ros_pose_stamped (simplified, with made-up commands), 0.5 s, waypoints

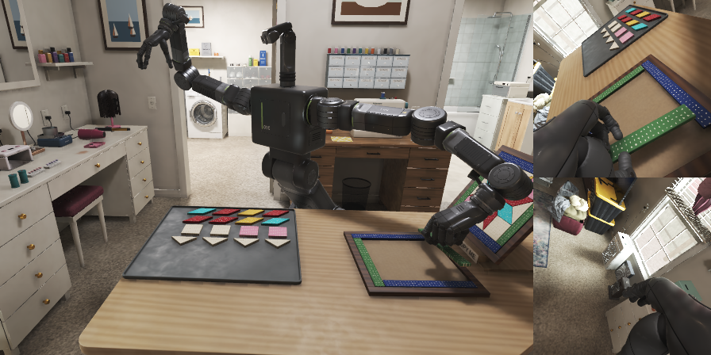R 341 -392 475, 0 0 -100, 100 0 0, 96, tips 15 -12 123, 21 106 124, 4 106 125, -13 107 122, -28 104 102. L 213 697 58, -5 -5 -100, -66 75 -1, 9, tips 18 -30 106, 17 -64 109, 7 -45 64, -10 -42 58, -21 -41 52. Base. Camera 1059 851 514, -69 -63 -35, -67 74 1
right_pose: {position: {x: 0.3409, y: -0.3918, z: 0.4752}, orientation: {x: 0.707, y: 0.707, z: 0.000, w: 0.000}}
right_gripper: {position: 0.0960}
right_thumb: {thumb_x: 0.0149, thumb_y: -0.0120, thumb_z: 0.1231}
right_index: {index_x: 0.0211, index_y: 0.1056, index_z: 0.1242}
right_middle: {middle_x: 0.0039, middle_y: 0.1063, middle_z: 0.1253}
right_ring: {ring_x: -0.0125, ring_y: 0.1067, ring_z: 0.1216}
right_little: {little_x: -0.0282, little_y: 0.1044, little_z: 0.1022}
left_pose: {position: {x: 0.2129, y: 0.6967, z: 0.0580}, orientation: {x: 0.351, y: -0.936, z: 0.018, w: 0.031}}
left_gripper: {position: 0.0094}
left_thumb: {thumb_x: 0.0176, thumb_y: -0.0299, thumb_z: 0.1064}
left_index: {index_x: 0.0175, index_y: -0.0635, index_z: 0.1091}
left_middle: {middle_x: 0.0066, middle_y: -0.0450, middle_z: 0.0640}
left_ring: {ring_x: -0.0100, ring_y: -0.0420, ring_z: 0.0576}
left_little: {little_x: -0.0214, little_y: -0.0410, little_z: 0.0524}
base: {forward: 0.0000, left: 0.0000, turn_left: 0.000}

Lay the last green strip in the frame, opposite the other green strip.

right_pose: {position: {x: 0.3412, y: -0.3922, z: 0.4750}, orientation: {x: 0.707, y: 0.707, z: 0.000, w: -0.002}}
left_pose: {position: {x: 0.1966, y: 0.7212, z: 0.0350}, orientation: {x: 0.351, y: -0.936, z: 0.014, w: 0.033}}
left_gripper: {position: 0.0058}
left_thumb: {thumb_x: 0.0166, thumb_y: -0.0314, thumb_z: 0.1049}
left_index: {index_x: 0.0181, index_y: -0.0587, index_z: 0.1071}
left_middle: {middle_x: 0.0066, middle_y: -0.0440, middle_z: 0.0655}
left_ring: {ring_x: -0.0100, ring_y: -0.0420, ring_z: 0.0586}
left_little: {little_x: -0.0206, little_y: -0.0401, little_z: 0.0530}
base: {forward: 0.0002, left: -0.0005, turn_left: -0.001}
